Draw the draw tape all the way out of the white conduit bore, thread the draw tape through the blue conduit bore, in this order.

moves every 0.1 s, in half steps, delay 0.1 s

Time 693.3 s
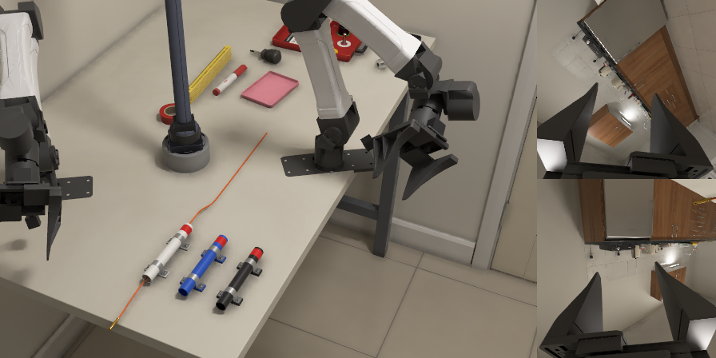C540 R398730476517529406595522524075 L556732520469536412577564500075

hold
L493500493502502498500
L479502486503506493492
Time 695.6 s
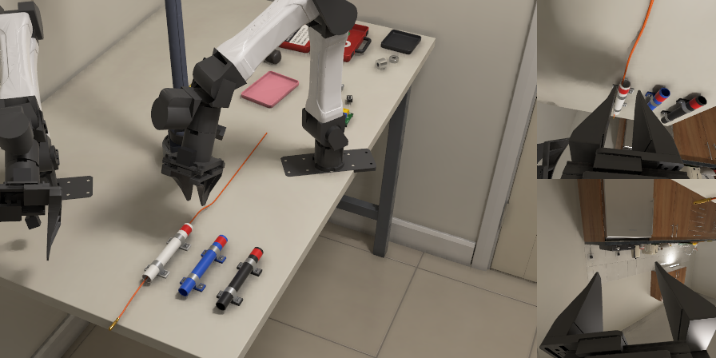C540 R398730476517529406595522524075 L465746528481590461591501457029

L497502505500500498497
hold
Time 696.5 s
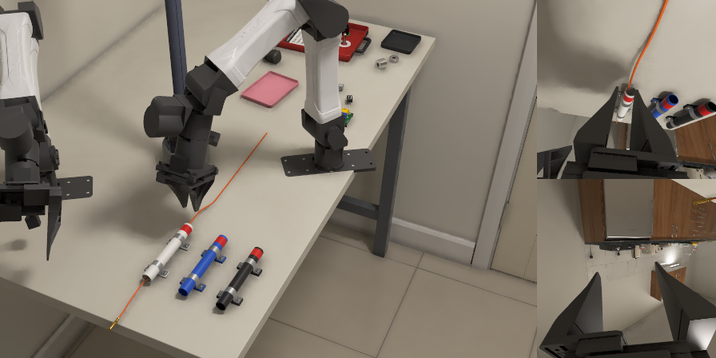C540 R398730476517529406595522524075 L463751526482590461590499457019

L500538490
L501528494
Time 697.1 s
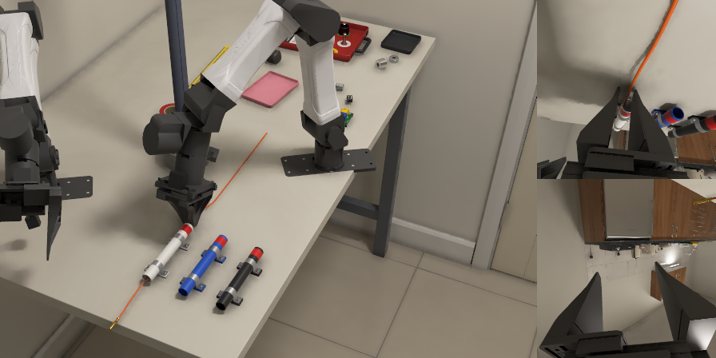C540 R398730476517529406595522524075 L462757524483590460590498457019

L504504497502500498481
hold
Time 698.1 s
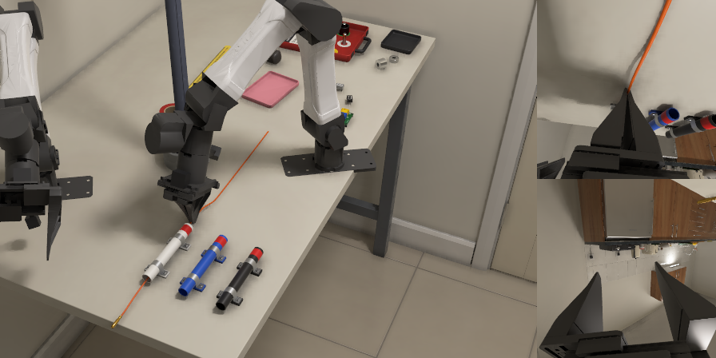C540 R398730476517529406595522524075 L464757526484590461590497457001

L543498577
L532500553
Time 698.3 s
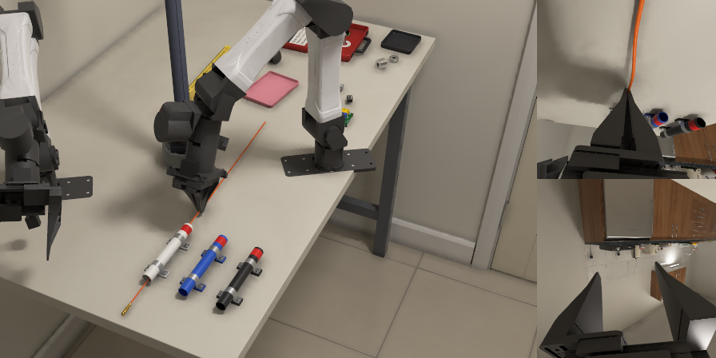C540 R398730476517529406595522524075 L468756534483590460590498457001

L519500527
L510500512500500500519
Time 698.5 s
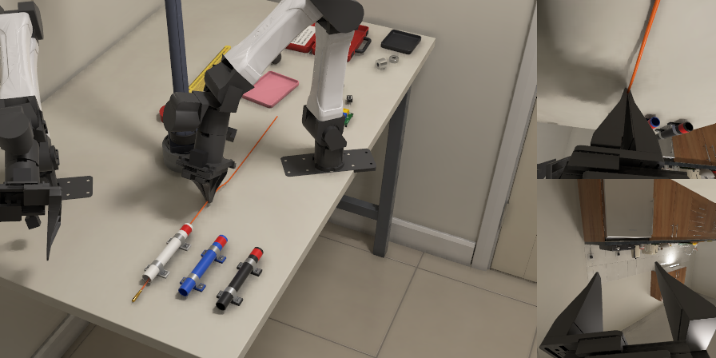C540 R398730476517529406594522524075 L471756540483590460590498457001

hold
hold
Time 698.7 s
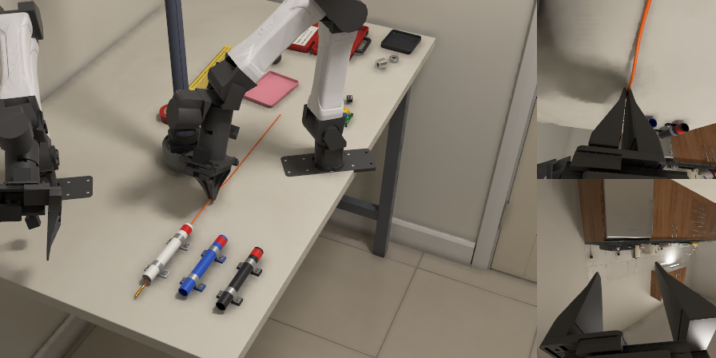C540 R398730476517529406595522524075 L472756541483590460590498457015

hold
hold
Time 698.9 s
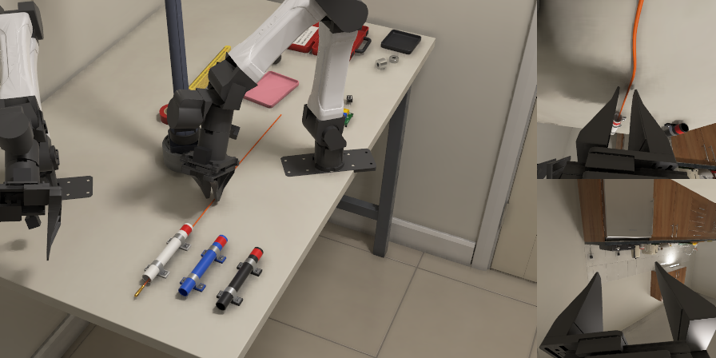C540 R398730476517529406595522524075 L472756541483590461590498457020

hold
hold
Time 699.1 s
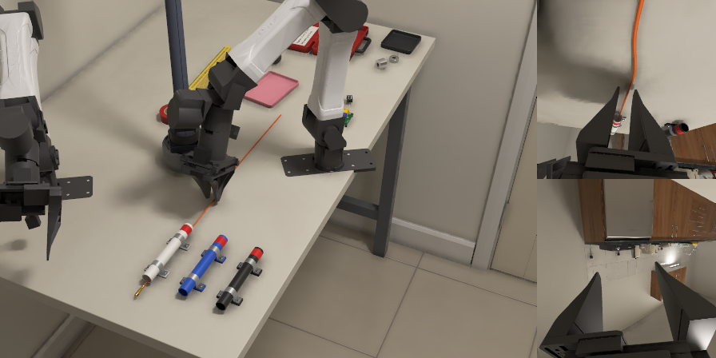C540 R398730476517529406595522524075 L472756541483590461590498457020

L496496491
L490492478498500498500
L479494453498502498500
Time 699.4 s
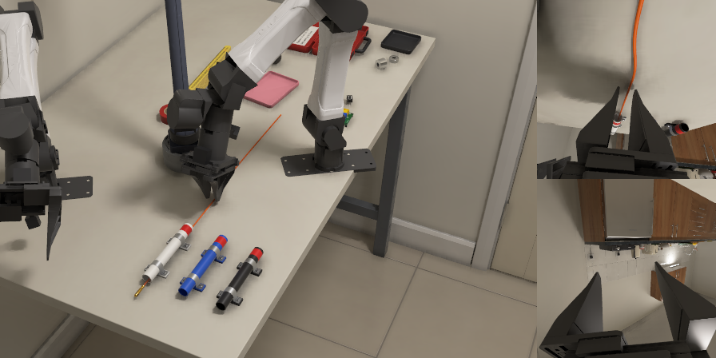C540 R398730476517529406595522524075 L472756541483590460590498457020

L471498432500504500500
L467500423502506500500
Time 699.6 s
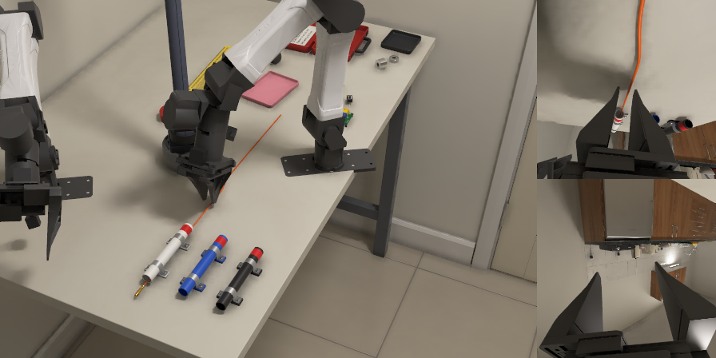C540 R398730476517529406594522524075 L470755537484590460590497456020

L469502433500506500500
L479508455500504500500
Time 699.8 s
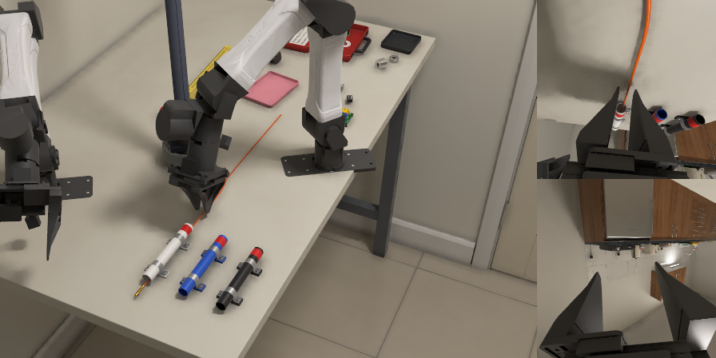C540 R398730476517529406595522524075 L467755530483590461589497455020

L491516475
L496516491
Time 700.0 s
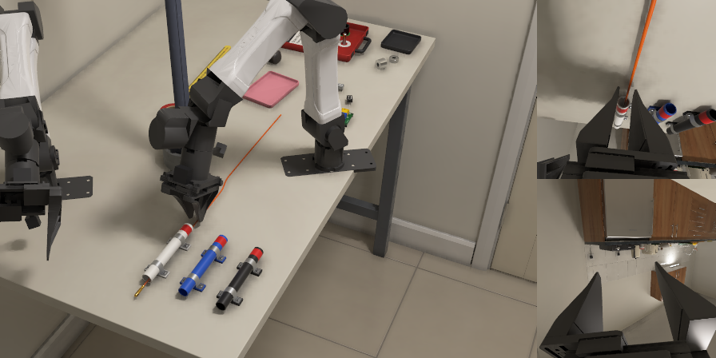C540 R398730476517529406595522524075 L465756525482590461588497453020

L497514496
L500510498
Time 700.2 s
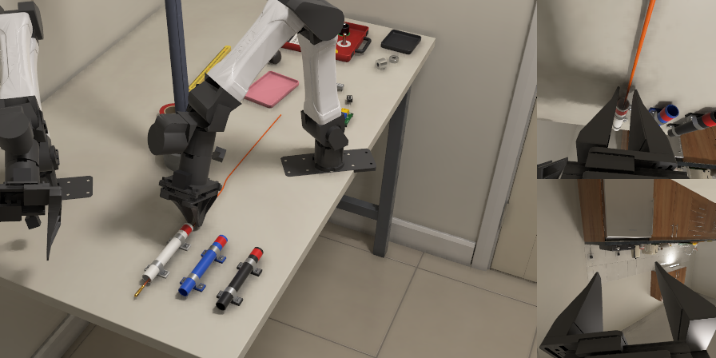C540 R398730476517529406595522524075 L464757524482590461588497453020

hold
hold
L500508500500502500480
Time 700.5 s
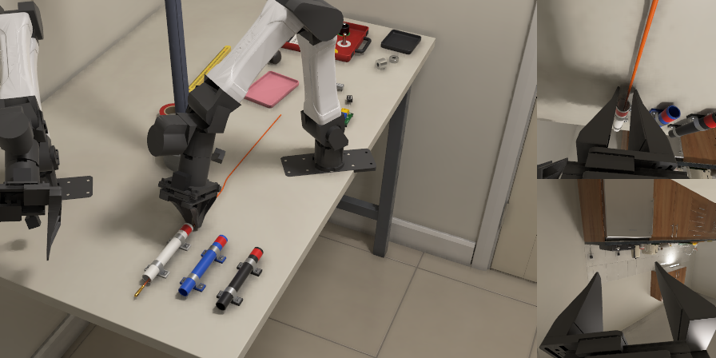C540 R398730476517529406595522524075 L464757524482590461588497453020

hold
hold
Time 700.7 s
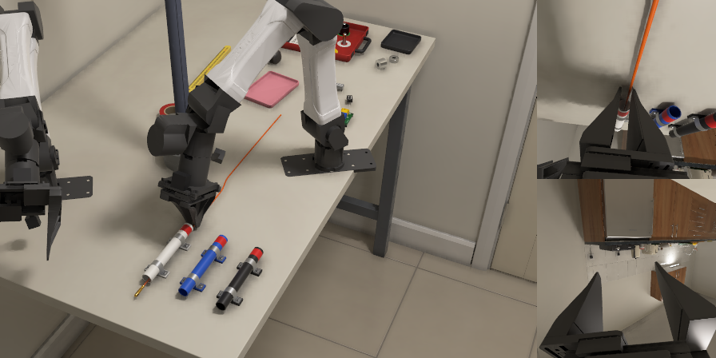C540 R398730476517529406595522524075 L464757524481590461588498453005

hold
hold
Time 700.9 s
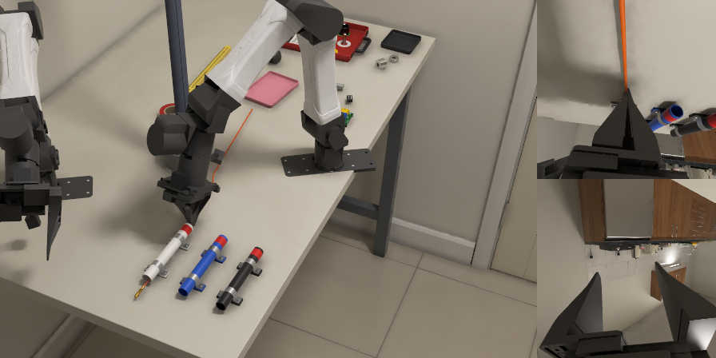C540 R398730476517529406595522524075 L463757523480590460588498453000

hold
L507500503503500495510
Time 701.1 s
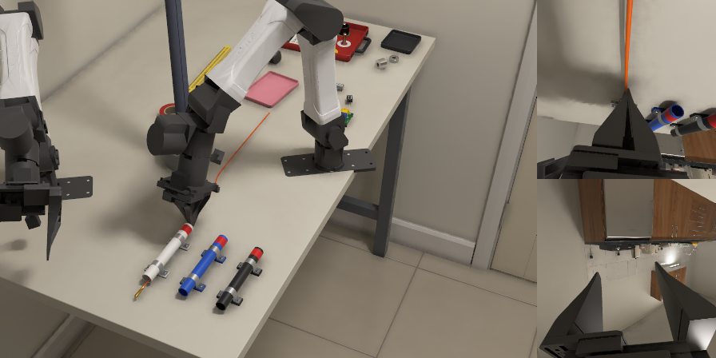C540 R398730476517529406595522524075 L463757523480590460588498453000

L503492504503498495520
L503490504
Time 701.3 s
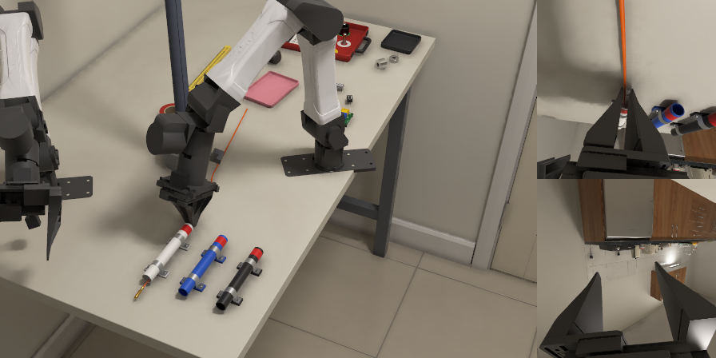C540 R398730476517529406595522524075 L463756523481590460588498453019

L502490502505498495506
L500494502509500494500
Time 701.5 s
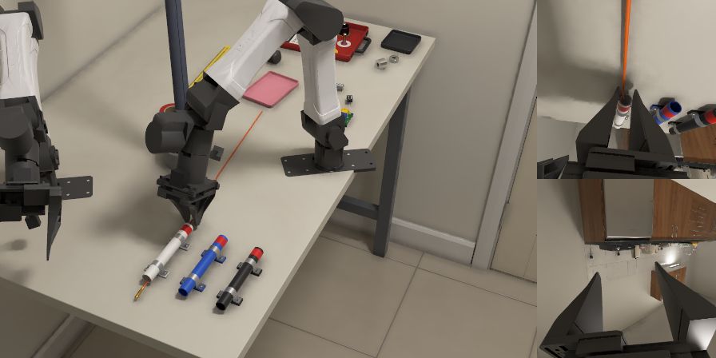C540 R398730476517529406595522524075 L464755523482590461588497454026

L497500505509500496500
L499510504507500497500
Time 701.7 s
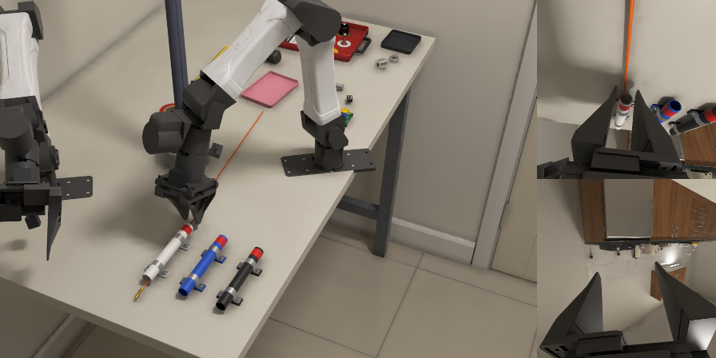C540 R398730476517529406595522524075 L463755524484592464588497453026

L500518502
L500520500
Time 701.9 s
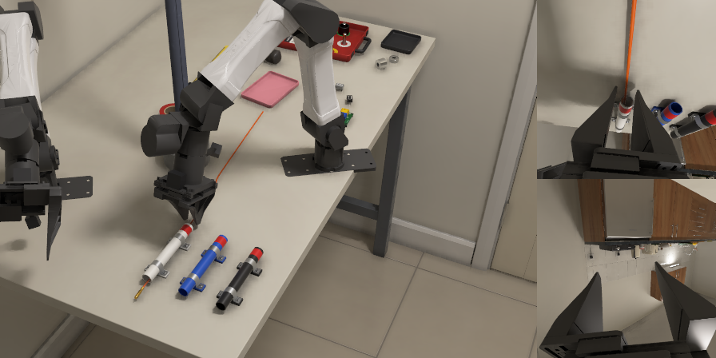C540 R398730476517529406595522524075 L463756524485593466588497453026

L500516500
L504512499
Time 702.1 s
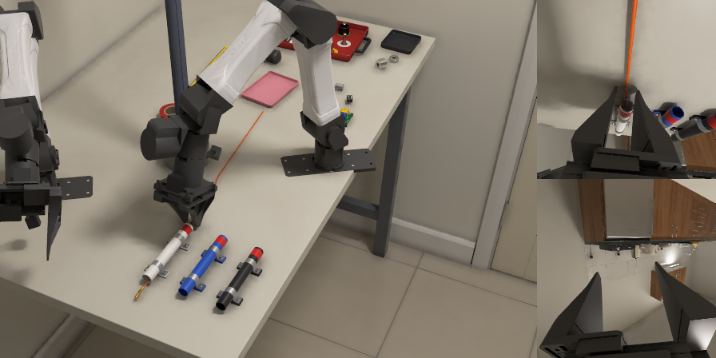C540 R398730476517529406595522524075 L463757524485593466588497453026

hold
L502508502500500500474
hold
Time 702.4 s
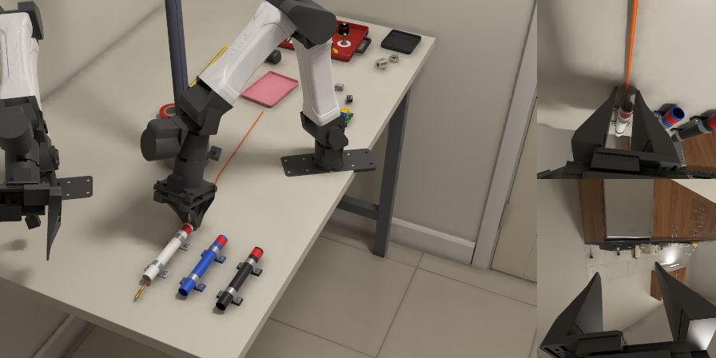C540 R398730476517529406595522524075 L463757524485593466588497453026

hold
hold
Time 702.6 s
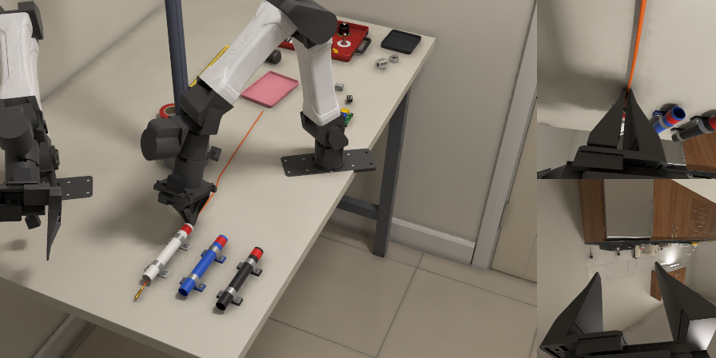C540 R398730476517529406595522524075 L463757524484592465588497453001

hold
hold
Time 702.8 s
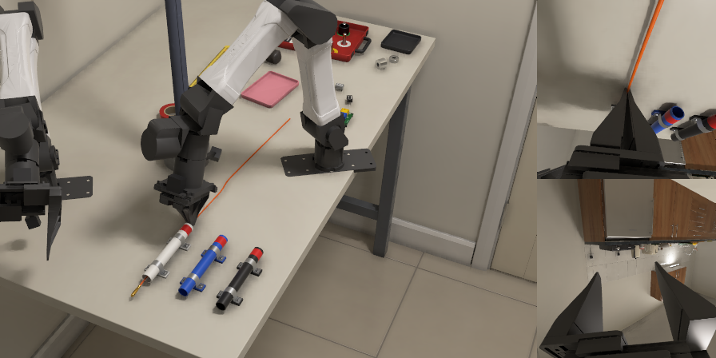C540 R398730476517529406595522524075 L463757524485592465588497453001

L502506502500498500500
L502504502496498503500
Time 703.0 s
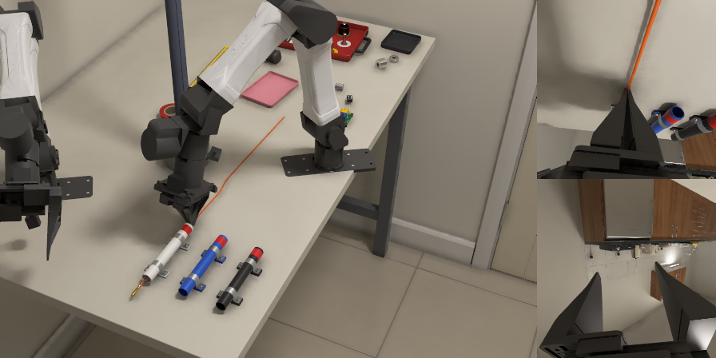C540 R398730476517529406595522524075 L463757524485592465588497453001

L504500499493496503500
L504496499489496504500
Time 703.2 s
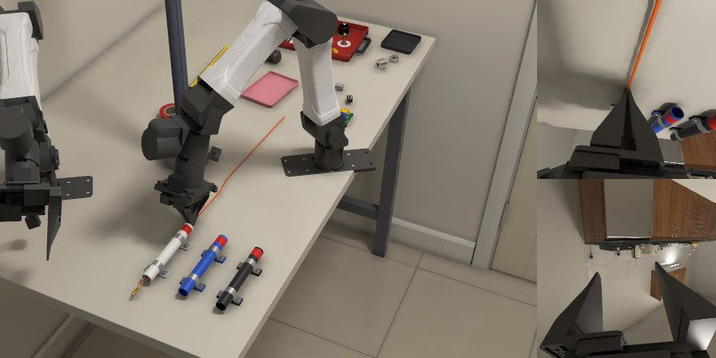C540 R398730476517529406595522524075 L463757524484592464589497454001

L504494499489496504500
L502492500491498506500
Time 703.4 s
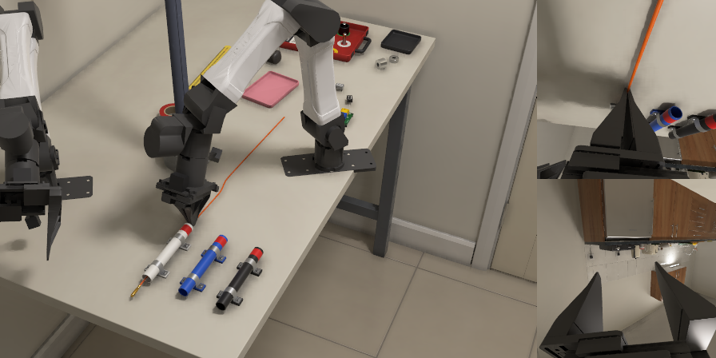C540 R398730476517529406595522524075 L463757524483590461589497455001

hold
L498494498496500503500
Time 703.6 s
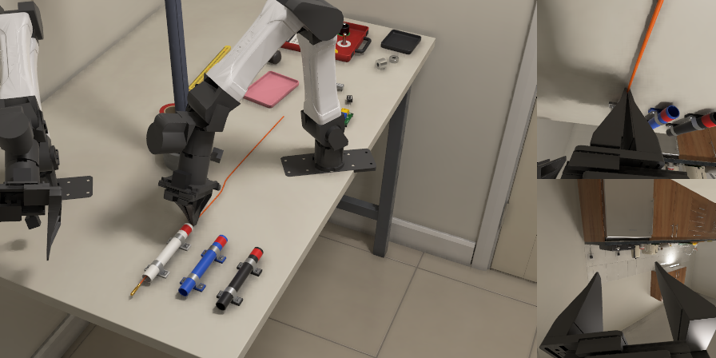C540 R398730476517529406595522524075 L464757524482589458590497456001

hold
hold
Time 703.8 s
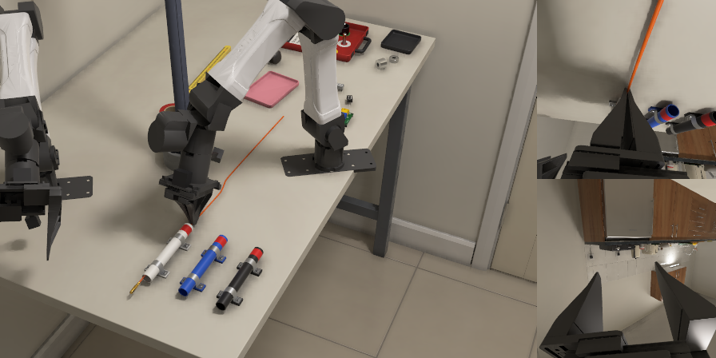C540 R398730476517529406595522524075 L464757524482589458590497456001

hold
hold
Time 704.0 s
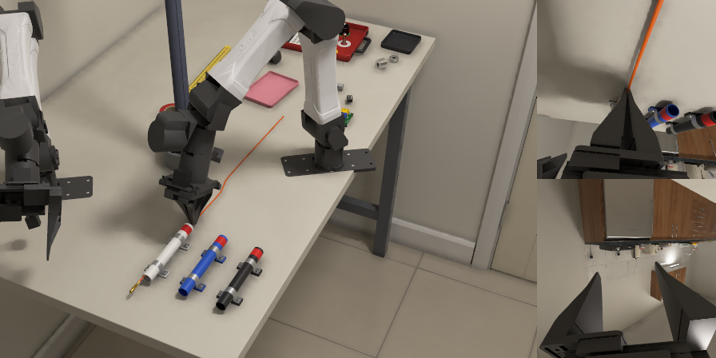C540 R398730476517529406595522524075 L464757524482589458590497456001

L498496498498496500500
L498496498498494500500
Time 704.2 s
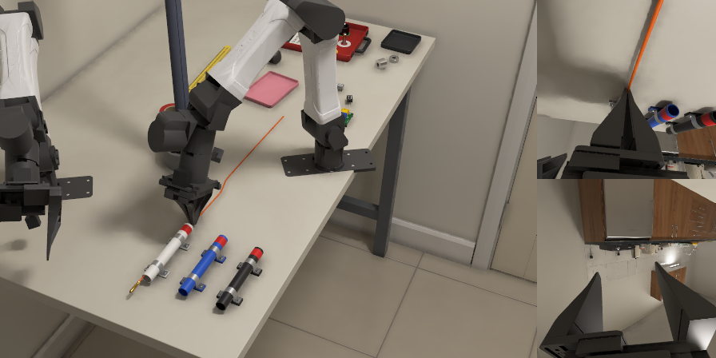C540 R398730476517529406595522524075 L464757524482589457590497456001

L498496498500492500500
L498498498502492500500
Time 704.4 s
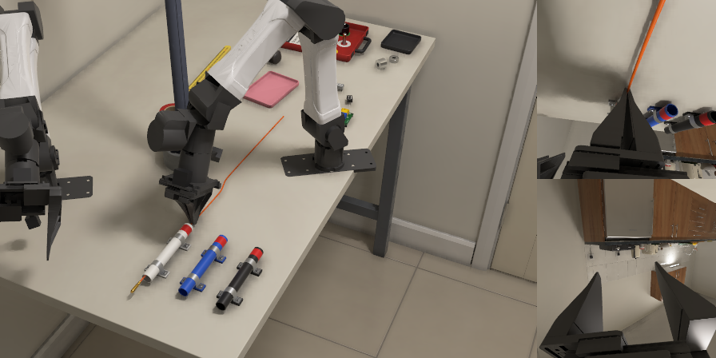C540 R398730476517529406595522524075 L464756524483589457591497458001

hold
hold
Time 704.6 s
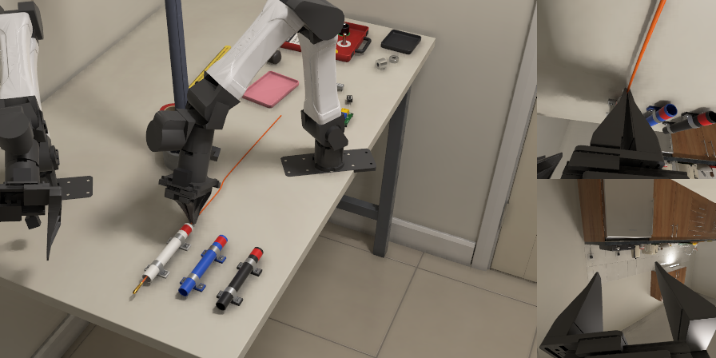C540 R398730476517529406595522524075 L464756524484589457592497460001

hold
hold
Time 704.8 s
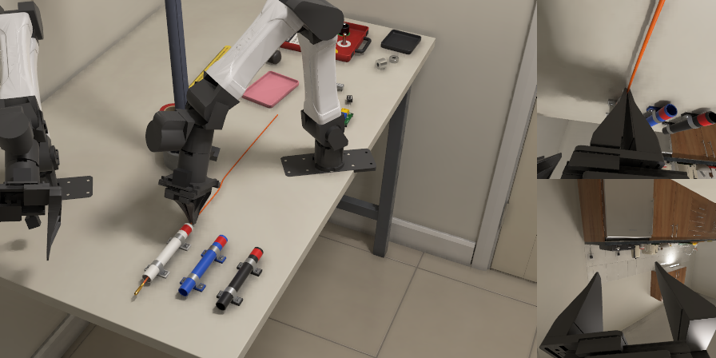C540 R398730476517529406595522524075 L464756524484589457592497460001

hold
L501500504500500500500
L504500509500502500500
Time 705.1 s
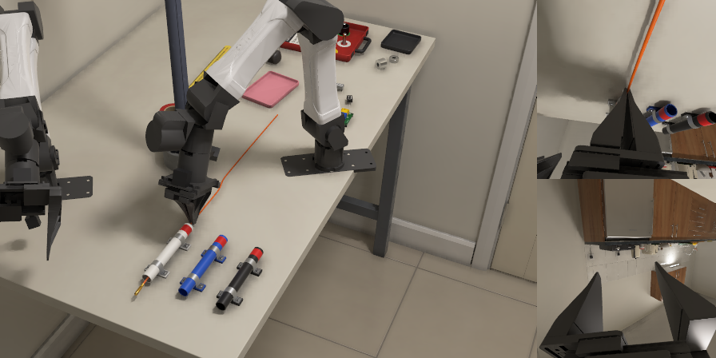C540 R398730476517529406595522524075 L464756524484589457592497460001

L509500517
L512500522
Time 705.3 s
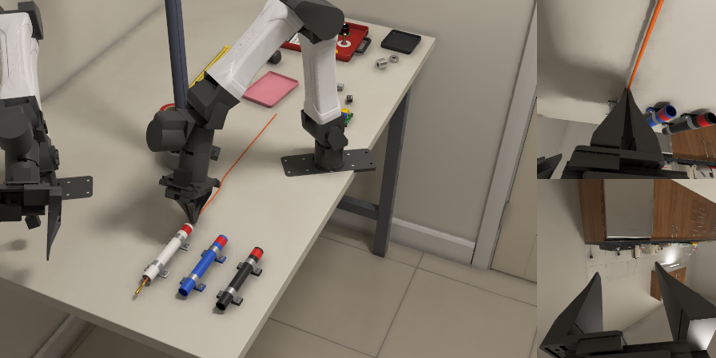C540 R398730476517529406595522524075 L464756525484589458591497460001

L510498522
L510498520
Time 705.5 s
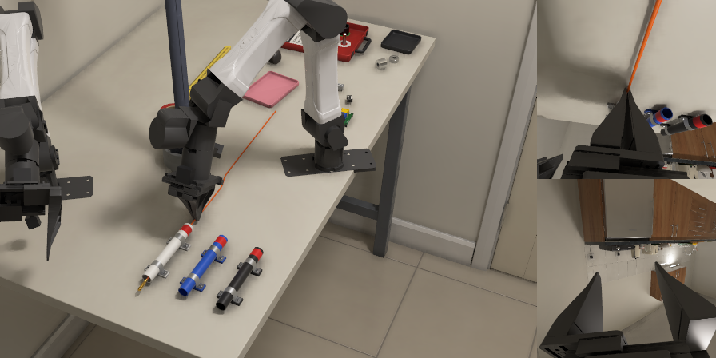C540 R398730476517529406595522524075 L465756527484589458591497459001

hold
hold
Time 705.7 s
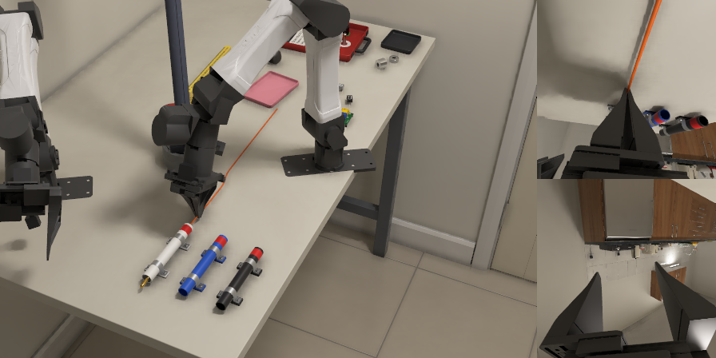C540 R398730476517529406595522524075 L466756529484589458591497459001

hold
L507498515498502500500
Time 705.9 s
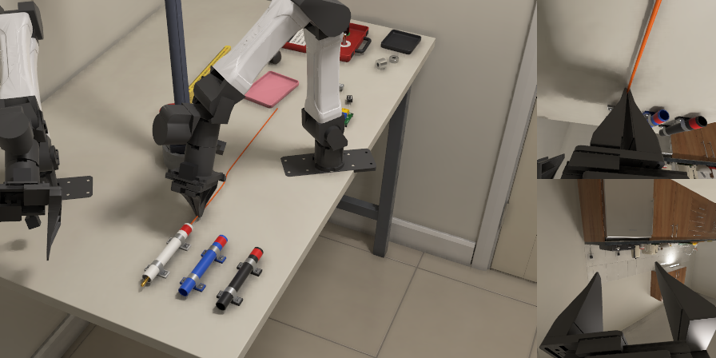C540 R398730476517529406595522524075 L466756529484589458591497459001

L516498532
L529498556500504500500
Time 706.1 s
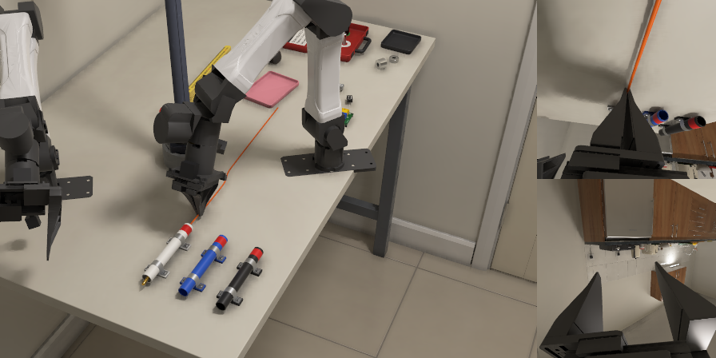C540 R398730476517529406595522524075 L467756531483589457591497459001

L537498568502504500500
L534498563
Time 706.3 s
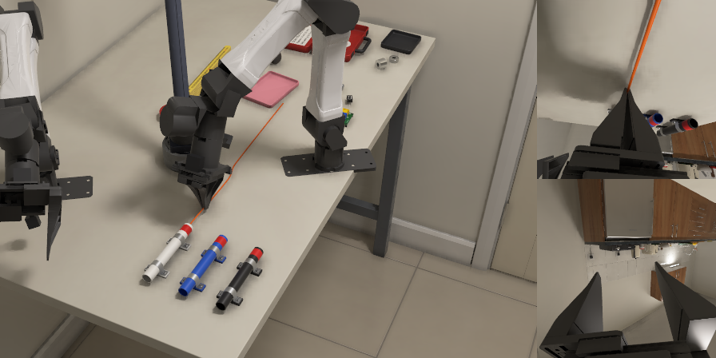C540 R398730476517529406595522524075 L470756537483589458590497457001

L525500544504502497500
L514500522
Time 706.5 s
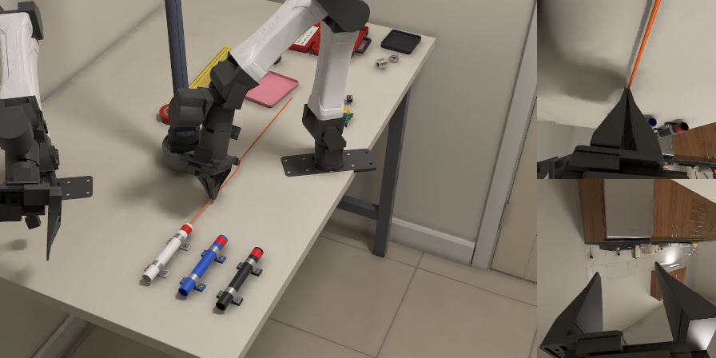C540 R398730476517529406595522524075 L473756543483590459590498456001

L506500509500500500521
hold
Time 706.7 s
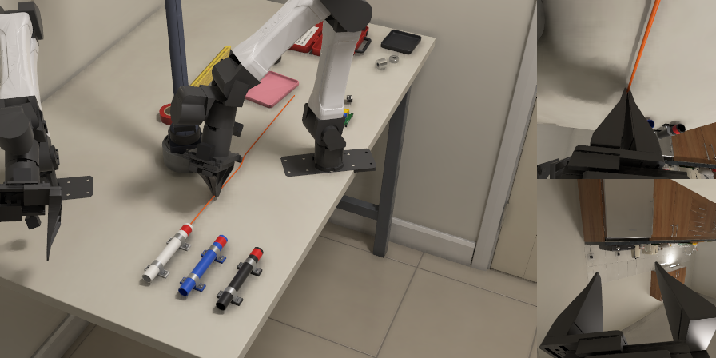C540 R398730476517529406594522524075 L474756544483590460590497456001

hold
hold
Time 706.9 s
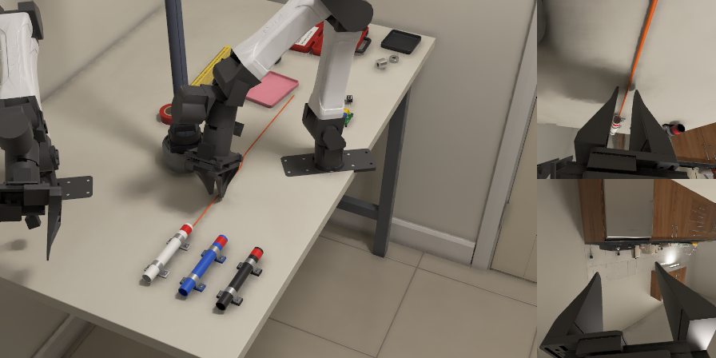C540 R398730476517529406595522524075 L474756544483590460590497456022

hold
hold
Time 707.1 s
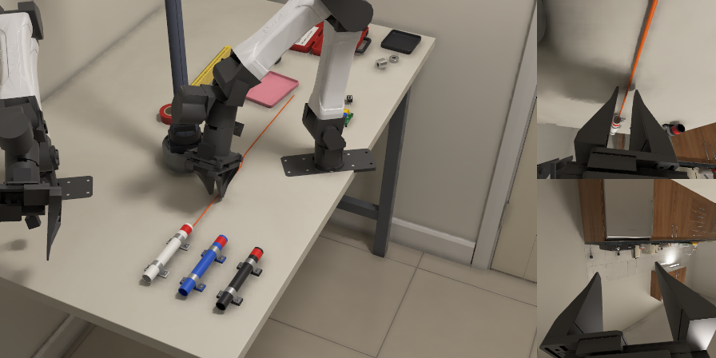C540 R398730476517529406595522524075 L474756544483590460590497456022

L496494489
L488490472500500500500
L473492446504500497500
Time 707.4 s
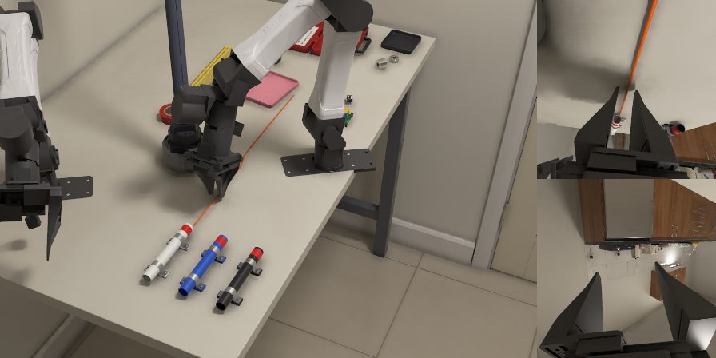C540 R398730476517529406595522524075 L474756544483590460590497456022

L463498426506500497500
L461502414507500497500
